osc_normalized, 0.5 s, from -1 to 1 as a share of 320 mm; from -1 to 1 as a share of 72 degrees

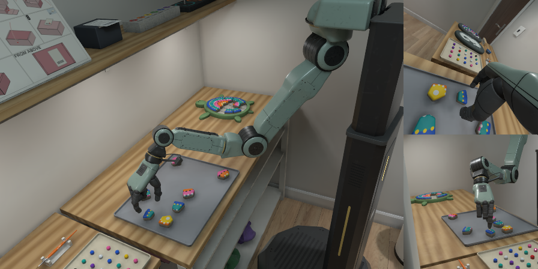R 464 569 66, 0 1 -100, 15 99 1, 40, tips 19 15 149, 19 97 150, 8 53 89, -13 49 80. Base. Camera -294 1056 893, 57 -62 -53, -77 -63 -9

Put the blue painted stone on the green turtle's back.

[-0.009, 0.034, -0.015, -0.006, -0.005, 0.041, 0.30, 0.000, 0.000, 0.000, 0.000, 0.000, 0.000, 0.000, 0.000, 0.000, 0.000, 0.000, 0.000, 0.000, 0.000, 0.000]
